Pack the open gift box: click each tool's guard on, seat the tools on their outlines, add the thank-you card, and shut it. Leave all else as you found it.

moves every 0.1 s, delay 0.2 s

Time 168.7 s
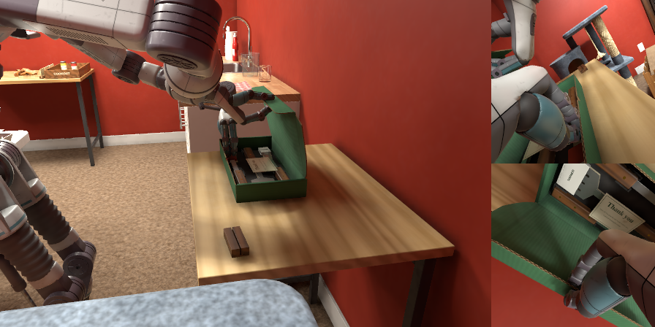C523 R518565522598487517513599503000t521547653i529564653m506565652e473505414 L484614544507591458485542589000t521450653i530436655m506437654e380554635

R503491501498500512500t501506498i500497499m500499500 L504494501
R500496500499500505500t500499500i500499500m500499500 L506487501
R491497499499500502500t500499500i500499500m500500499 L505479501
R481495497499500503500t500500499i500500499m500501500 L502474500
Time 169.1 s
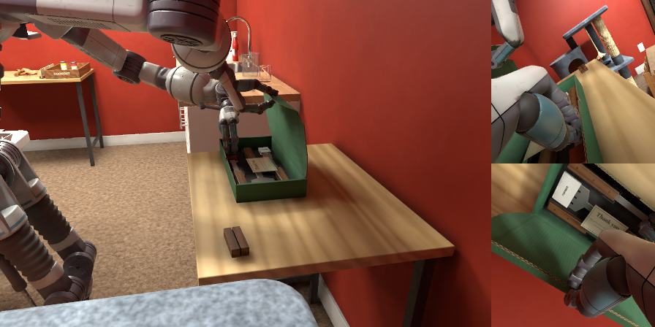C523 R520561523598509517491600499000t521546653i529566653m506566652e474499412 L485613544507591458485542589000t521450653i530436655m506437654e381554635

R476494496500500504500t500501500i500500499 L501471500
R475494495500500504500t500499499i500502499m500503500 L500472500e502487507
R476495495499500504500t500495500i500508500m500507501 L500483500
R478491495499500504500t500499499i500504501m500504501 L496491500500501500500t501498499i499502499
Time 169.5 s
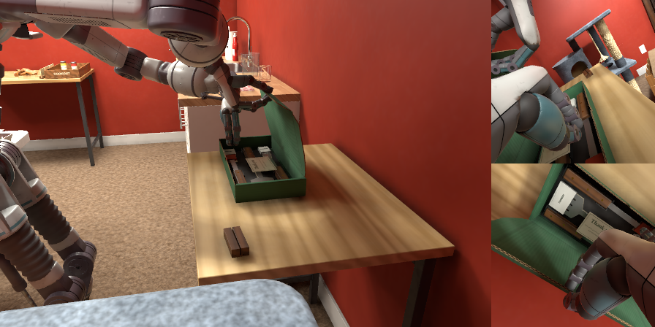C523 R513559521598513517487599498004t521543653i529567653m506567652e473497410 L487601544507591459485542589000t521450653i530436655m506437654e382549637

R490471494500500508500t500497500i500506501m500506501 L478486499502505499500t501502500i499497500m500495500
R502449490501500512500t500495500i501507501m500507501 L460471500504509497500t501510501i500491500m500487501
R511440483501500516500t500493501i501509501m500509501 L455460505505514494500t501515500i500483501m500487499e481472521
R515447476502499519500 L461460511506517493500t500513500i500484500m500486500e487472518
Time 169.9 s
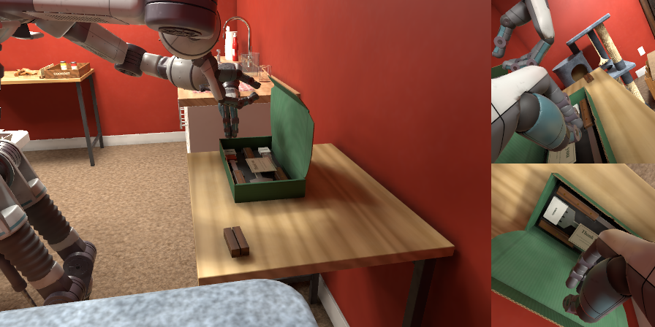C523 R506551519596522518478597498014t521540653i529573654m506574653e473490406 L481595545506591460489540591000t521451653i530434655m506434654e378544642

R522456469503499522500 L475460520507519493500t500508500i500490500e496474514
R528464463504499523500 L487461527507520492500e502477509
R532474459505499525500i500501500 L498462534506522491500e508480505
R533480457506499525500 L505463539506523490500e514483502
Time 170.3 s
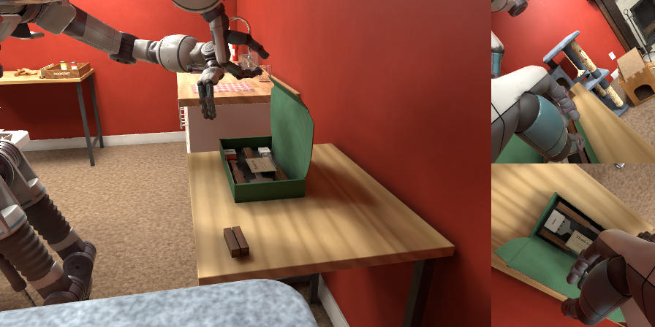C523 R511532509586547520452588501027t521534654i530581655m506582654e467480391 L467578551509594467515532594027t521465653i530418655m506419654e374533648

R533490455506498526500 L514466542505523489500e520486499
R534498454507498526500 L522469544504524488500
R535506455508498525500 L531472545503524488500
R535516457508499525500e499517497 L538478544502523488500
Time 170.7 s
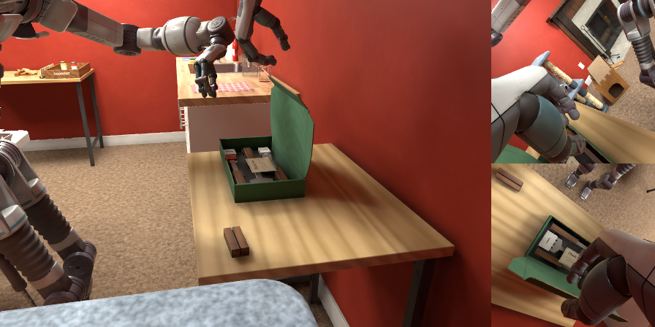C523 R523526491563573527424564505028t521534654i530582655m506582654e462482380 L471563567515594470548520586028t521466653i530417655m506418654e380527649

R533525461508499524500e504518505 L546484542501522488500
R530531466508498522500e507521512 L551490540500521488500
R526540473507498519500e509526518 L556498535499519489500e550481477
R522545479507499517500e510527523 L561504529499517490500e553468476
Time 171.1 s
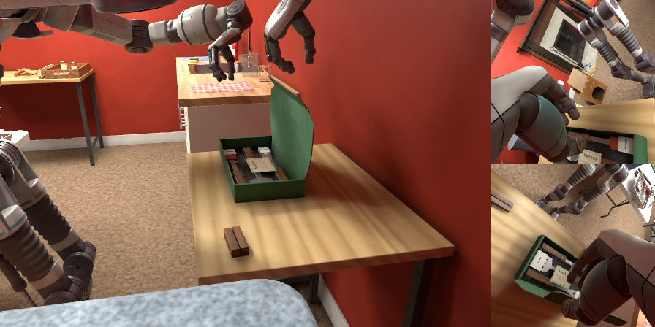C523 R534533474534586539406533510028t521534654i530582655m506582654e463490381 L487554584521591465575509566028t521466653i530417655m506418654e396525642

R516550489506499514500e509528525 L562510522500514491500e556471468
R511555495505499512500e509529526 L561517515500511492500e557483458
R506541500503500508500 L545515508500508495500
R503519500 L522508503
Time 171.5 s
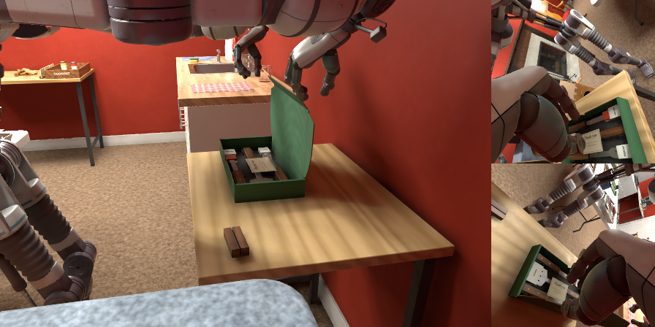C523 R541552467512586549401508509028t521534654i530582655m506582654e467502391 L511557595523587456589500546028t521466653i530417655m506418654e419515628

R499502501
hold
hold
hold
